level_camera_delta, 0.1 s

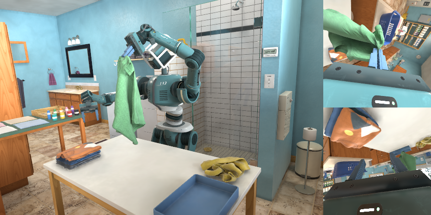R -463 325 1336, 29 63 -72, 93 -2 36, 70. L -176 -40 1095, -49 61 -62, -38 -79 -48, 3. Base. Camera 1382, -1 20 98, 100 5 0

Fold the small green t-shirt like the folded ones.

R509513475510517502500 L500500500500500500497
